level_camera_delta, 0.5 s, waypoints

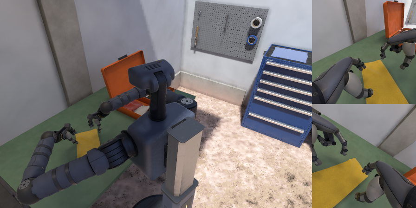R -382 895 992, -8 99 -9, -76 0 65, 65, tips 15 7 124, 24 87 126, 6 87 125, -10 40 66, -22 39 59. L -486 896 906, 43 85 30, 45 8 -89, 65, tips 15 -7 125, 24 -87 125, 7 -87 126, -10 -40 66, -21 -39 59. Base. Camera 1803, 0 58 82, 100 -1 0

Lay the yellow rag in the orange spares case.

R482500475500493500499t500500500i500500500m500500500r500500500l500500500 L487499469500493500499t500500500i500500500m500500500r500500500l500500500 B500500473
